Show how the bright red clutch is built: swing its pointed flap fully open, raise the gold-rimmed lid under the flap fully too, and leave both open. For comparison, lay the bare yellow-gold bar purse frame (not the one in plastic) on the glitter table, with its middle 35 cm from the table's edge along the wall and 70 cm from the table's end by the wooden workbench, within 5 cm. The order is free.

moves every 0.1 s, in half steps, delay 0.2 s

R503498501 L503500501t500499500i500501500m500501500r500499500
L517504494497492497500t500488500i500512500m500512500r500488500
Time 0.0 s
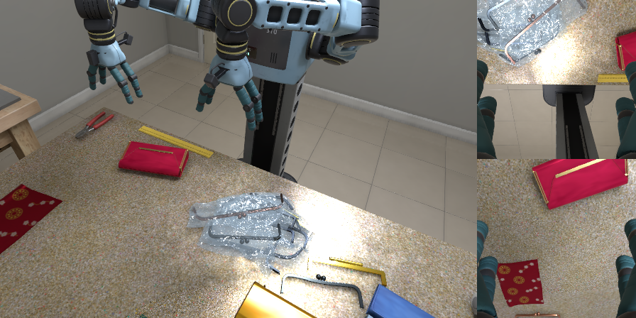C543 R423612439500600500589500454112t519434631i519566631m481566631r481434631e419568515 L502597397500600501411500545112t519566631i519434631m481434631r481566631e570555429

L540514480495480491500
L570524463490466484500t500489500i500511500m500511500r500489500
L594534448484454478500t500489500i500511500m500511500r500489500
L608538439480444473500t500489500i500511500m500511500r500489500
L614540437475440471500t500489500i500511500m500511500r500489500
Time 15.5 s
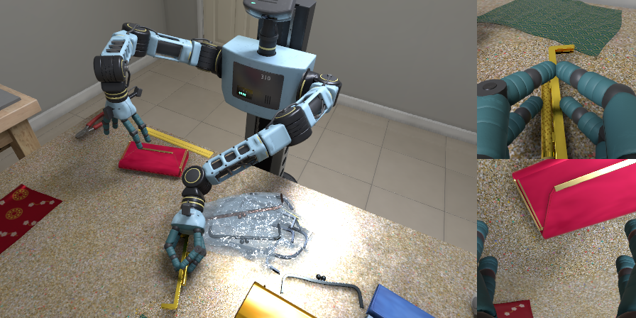C543 R423652439500600500589500454112t519434631i519566631m481566631r481434631e419608515 L477673343491531405400500510000t519506630i519493630m481479632r481511632e546628428

L504512501
hold
hold
L503500501
hold
hold
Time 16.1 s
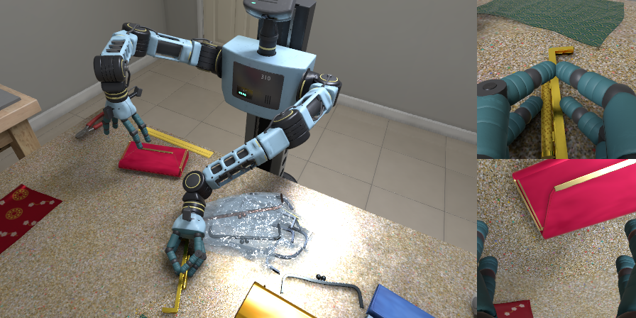C543 R423652439500600500589500454112t519434631i519566631m481566631r481434631e419608515 L477676343491531405400500510000t519506630i519493630m481479632r481511632e546630428

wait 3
R505494502500484500500t500505500i500495500m500495500r500505500 Lm500508498
R510488503498466501500 Lt500508502i500494501m500501499r500502500
R512484504498448501500 Lt500526503i500475503m500488500r500519501
R517484505498434501500t500504500i500496500m500496500r500504500 L503498501t500535501i500464501m500479499r500530500
R519484506501428502500t500504501i500494502m500494502r500506502 L503496501t500532499i500468500m500478499r500532499
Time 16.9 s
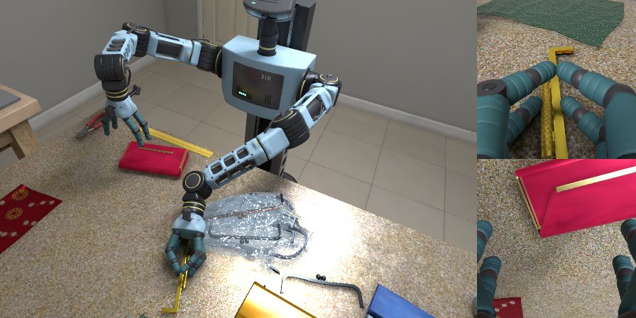C543 R424651440500600499595500470106t519439631i519561631m481561631r481439631e419608515 L477676343491531405400500510010t519513632i519487631m481478632r481514632e546630428

R520486508501426502500t500515502i500477503m500477503r500523503 L503492501t500518498m500485499r500528497
R522488507501424502500t500504501i500493502m500493502r500507502 L503482501r500520496
R524490508500424500500t500513501i500480501m500480501r500520501 L504470501i500497499r500506499
R527492510500424500500t500493498i500511497m500511497r500489497 L503456501r500498501
R529494509500426500500i500511497m500511497r500489497 L505440502t500499500r500494502e508462499
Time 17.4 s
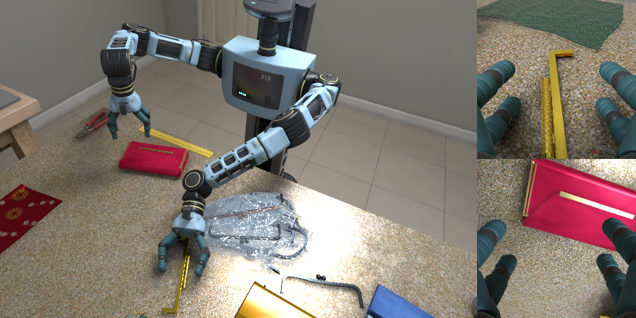C543 R428648441499600499596501528082t519449633i519547634m481547634r481453634e418609516 L477674343491531405400500510072t519544631i519456631m481458631r481549630e546629428

R531498510501426502500 L508424510r500495501e515446499
R533502510501424502500 L514412516i500501500
R534506511500424500500e500500500 L522410526t500499500
R536508513502424499500 L526412533500500500500
R539512514502426499500 L535420545
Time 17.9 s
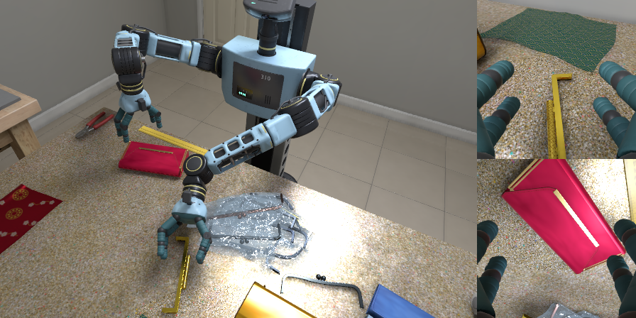C543 R435648443499600499564501577099t519443631i519557631m481557631r481443631e418609516 L479658346490531405401500510071t519543631i519457631m481457631r481543631e551616427

R541514513502428499500 L542430553
R536514511500438500500 L549442561
R529512509500452500500 L550450565
R517508507500472500500 L545462556
L535472545
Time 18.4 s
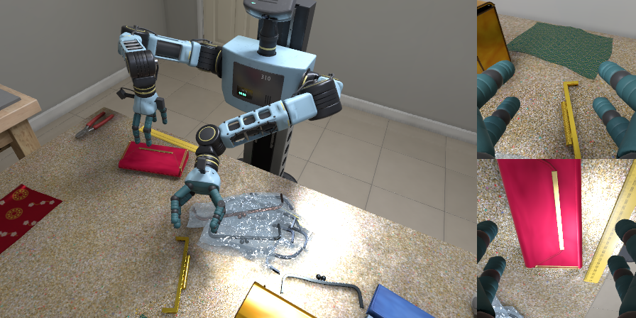C543 R442651445499600500517500598099t519442631i519558631m481558631r481442631e417611516 L488643358490531405401500511070t519543631i519457631m481457631r481543631e564602427

L522484526
hold
R503498501
hold
hold
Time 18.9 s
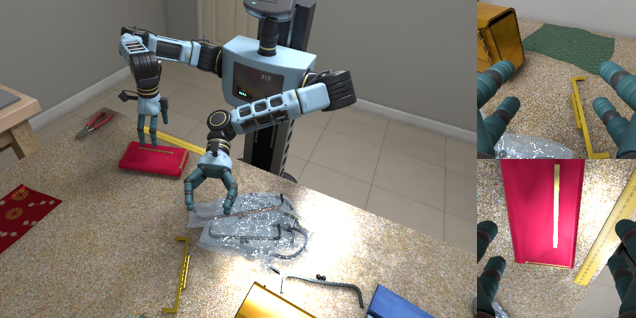C543 R443651446500600500512500599099t519442631i519558631m481558631r481442631e417611516 L492639363491531405400500510070t519543631i519457631m481457631r481543631e569598428

hold
hold
R503498503
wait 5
R506516530
R511534555500502500500
